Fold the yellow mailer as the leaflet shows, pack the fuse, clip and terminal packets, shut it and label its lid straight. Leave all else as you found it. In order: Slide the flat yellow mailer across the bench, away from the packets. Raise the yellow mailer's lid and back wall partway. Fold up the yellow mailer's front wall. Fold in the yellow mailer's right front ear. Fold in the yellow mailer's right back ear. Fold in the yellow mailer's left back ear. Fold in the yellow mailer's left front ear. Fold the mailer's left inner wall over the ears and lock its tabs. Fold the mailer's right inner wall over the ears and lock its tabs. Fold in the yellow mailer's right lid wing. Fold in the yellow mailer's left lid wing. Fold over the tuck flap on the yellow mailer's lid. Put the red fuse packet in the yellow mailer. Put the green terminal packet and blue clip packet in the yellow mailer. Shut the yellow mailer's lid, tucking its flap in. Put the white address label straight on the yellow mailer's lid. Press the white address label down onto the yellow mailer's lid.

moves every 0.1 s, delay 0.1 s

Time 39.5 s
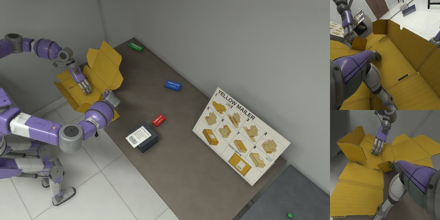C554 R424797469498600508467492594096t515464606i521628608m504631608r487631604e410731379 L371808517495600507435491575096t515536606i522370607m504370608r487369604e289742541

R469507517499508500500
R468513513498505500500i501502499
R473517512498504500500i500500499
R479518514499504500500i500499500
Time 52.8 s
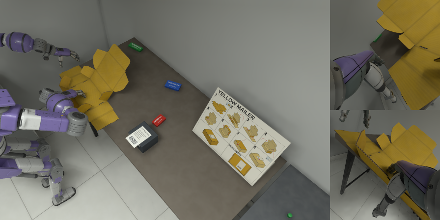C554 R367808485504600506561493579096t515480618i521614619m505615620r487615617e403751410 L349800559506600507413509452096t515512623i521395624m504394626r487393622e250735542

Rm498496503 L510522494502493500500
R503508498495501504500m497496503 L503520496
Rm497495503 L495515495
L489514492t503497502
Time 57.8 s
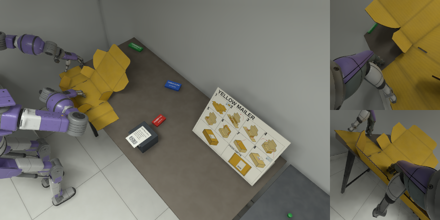C554 R367808485504600505561494579096t515480618i521614619m504614621r487615617e404751409 L355805555490600500417492445096t515512623i521395624m504394625r487393622e265739544

L489504492
L488503492499500501500e491495501
Re501498501 L488503491m501504501
L488503491m500505501
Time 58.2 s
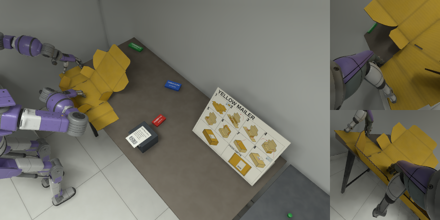C554 R367808485503600505561494579096t515480618i521614619m504614621r487615617e404751409 L351806552491600500417493445096t515512623i521394624m504390624r487393622e262739543

L488503491m500506501
Rm499484503 L488503491m500506501
L488496497i500502501
R499510496m499486503 L489484509499501502500i500502501m501507501
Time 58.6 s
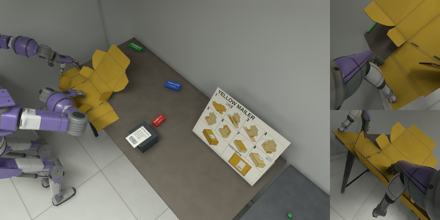C554 R367808485504600505561494579096t515480618i521614619m503610621r487615617e404750410 L347805549491600501417493445096t515512623i521393624m504391624r487393622e258738543

Rm499488503 L491477516499506501500m500506501
R499511496m499490503 L491482512499512499500m500501500
Rm500491503 L490488508499517498500i500499500m500497500
R500512496m500492503 L490491506498518498500
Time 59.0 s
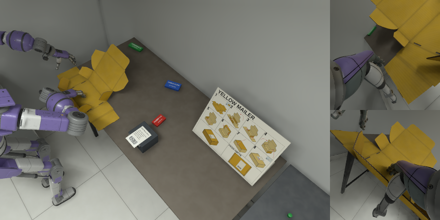C554 R367808485504600505561494579096t515480618i521614619m503609621r487615617e404751410 L343798554491600501411493455096t515512623i521396625m504397626r487393622e252732543

R500512496m500493503 L490490506498518498500m500497500
R500513496 L490490506499518498500
Rm500494504 L490491507499518498500
R500513497m500495504 L490491507499518498500
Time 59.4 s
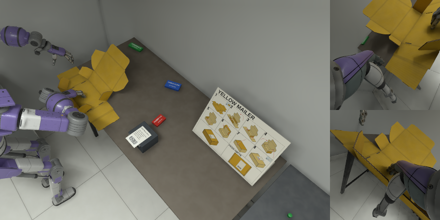C554 R367808485504600506561493579096t515480618i521614619m503610621r487615617e404751409 L338794556495600501402495480096t515512623i521394624m504394626r487393622e246727542

R500513497m500496504 L489491507499519498500
R500514497m500497504 L490492506499519498500
Rm500497504 L491492506499518498500
R501514497m501498504 L491492506499517498500
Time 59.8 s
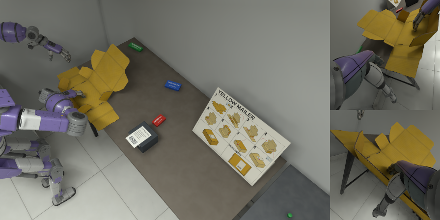C554 R367808485505600506562492578096t515480618i521614619m503611621r487615617e404751409 L334789558498600501400498507096t515512623i521394624m504394626r487393622e242725541

Rm501498504 L493494505499513499500
R501515498m501499504 L497497504500507500500
L500500502500503500500
Rm501499503
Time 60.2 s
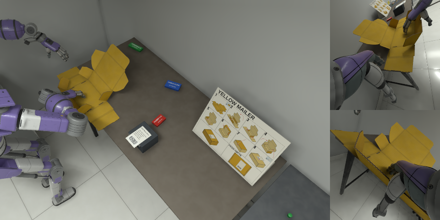C554 R367808484505600507562492578096t515480618i521614619m503612621r487615617e403752409 L331787560500600500403500523096t515512623i521394624m504394626r487393622e242724541

Rm501500503
hold
Rm501501503
hold
Rm502502502
L503501503
Rm502502502 L503502503
Rm502502502
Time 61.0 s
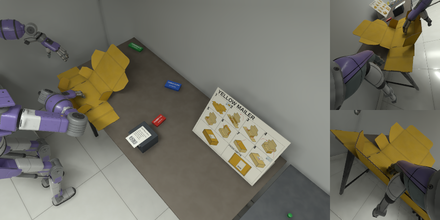C554 R366808484505600507562491578096t515480618i521614619m504613621r487615617e403752409 L331787560500600500403500523096t515512623i521394624m504394626r487393622e242724541

Rm502503502
hold
Rm502503502
L501502502495497497500
Rm502504502 L500504502489494492500
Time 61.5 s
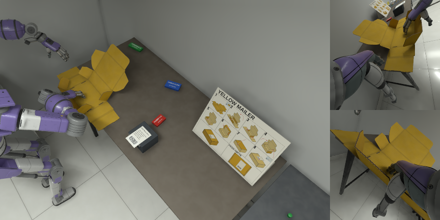C554 R366808484505600507562492578096t515480618i521614619m504613621r487615617e403752409 L331787560501600500403501523096t515512623i521394624m504394626r487393622e242725541

L499506502486492490500
L500507502486491490500
Rm502504502 L500507502486491490500
L500507502486491489500
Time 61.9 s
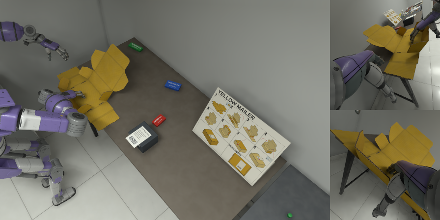C554 R366808484505600507562492578096t515480618i521614619m504613621r487615617e403752409 L331789559516597481402518509096t515512623i521394624m504394626r487393622e240726540

Rm502505501 L500507501486492489500
Rm501499502 L500507500486492489500
Rm500494503 L500507500486492490500
Ri500499501m500491504 L500506500486491490500
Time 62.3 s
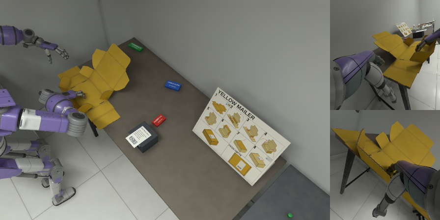C554 R367809484505600506562492578096t515480618i521615619m505624619r487615617e403752409 L331791559534588465406533493096t515512623i521394624m504394626r487393622e238728538

Rm500489505 L500506499486492490500
Ri500498501m500487505 L500507499487493491500
Rm500485505 L500507499488493491500
Rm499484505 L500507500488492491500
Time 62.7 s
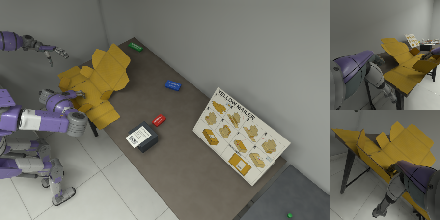C554 R367809484504600506562492578096t515480618i521614619m505623619r487615617e403752409 L332792558549574455413543475096t515512623i521394624m504394626r487393622e237735536

Rm499482505 L499507500486492490500
Rm499481505 L499507499486492489500
Rm499480505 L499508498486492489500
Rm499479506 L500508498486491490500
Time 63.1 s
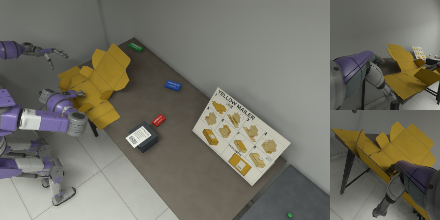C554 R367809485504600506561492579096t515480618i521613620m505621619r487615617e403752409 L332794557565556448424548456096t515512623i521394624m504394626r487393622e235749529

R500511496m499478506 L500509499487491491500
Ri501500500m499477506 L500514499489489492500
Rm499475506 L500520498491487494500e503533469
Ri501501500m499474506 L500527497495485497500e504534463
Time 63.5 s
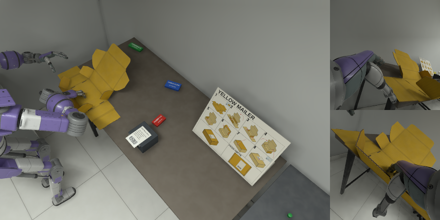C554 R367809485504600506561492579096t515480618i521613620m504621619r487615617e403752409 L332798556579537451438548437096t515512623i521394624m504394626r487393622e235762519

Rm499473506 L504526494498486499500e506531463
Rm499472505 L513517485499492500500e507525469
Ri501501499m499471505 L519502481e506517477
Rm499470505 L516485488e501507486
